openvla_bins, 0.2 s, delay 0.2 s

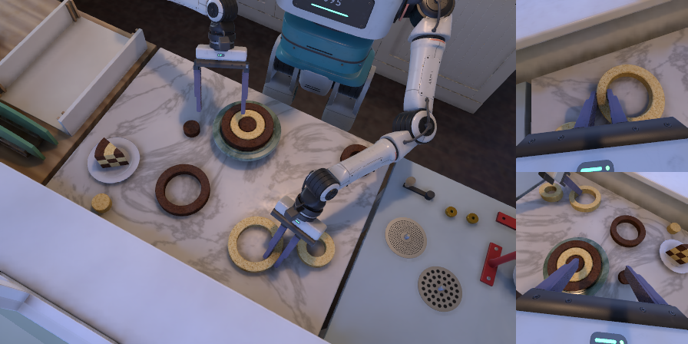R -103 -180 1102, -6 86 50, -100 -5 -3, 111. L 40 226 1038, -42 76 49, -77 -59 24, 25. Base. Camera 1914, 4 -42 -91

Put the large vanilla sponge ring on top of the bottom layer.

126 127 127 128 128 128 222 128 127 126 128 128 128 41 128 128 128
